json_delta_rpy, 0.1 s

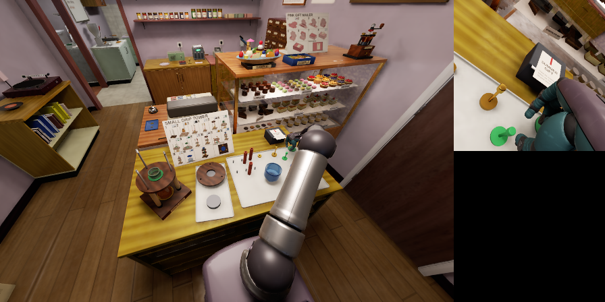R 581 -469 111, 0 0 -100, 100 -5 0, 13, tips 15 27 124, 15 67 125, 7 44 75, -10 40 66, -21 39 59. Base. Camera 21 126 774, 68 -22 -70, -30 -95 0

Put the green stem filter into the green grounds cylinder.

{"arm": {"position": {"x": 0.1, "y": 0.0, "z": -7.5}}}
